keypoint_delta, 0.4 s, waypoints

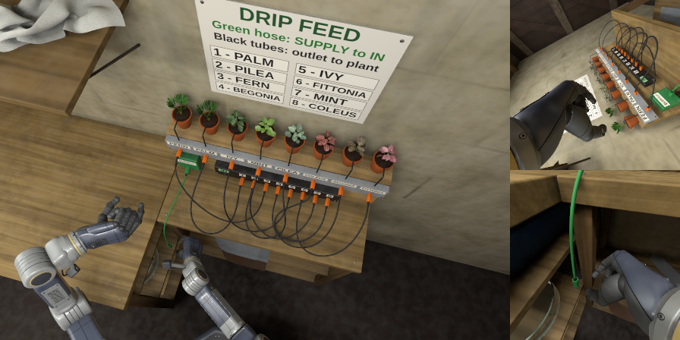R -283 1368 235, -54 83 14, 25 0 97, 14, tips 15 26 125, 15 67 125, 6 44 74, -10 40 66, -21 39 60. L -318 864 254, 23 26 94, -97 0 24, 32, tips 15 -14 124, 15 -79 125, 6 -44 74, -10 -40 66, -22 -39 60. Base. Camera 1985, 1 93 38, 100 -1 0

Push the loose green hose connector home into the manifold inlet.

R466517523495494470483498463t500500500i500500500m500500500r500500500l500500500 L500500500504501499495501502t500500500i500500500m499500499r500500500l501500500 B500500500
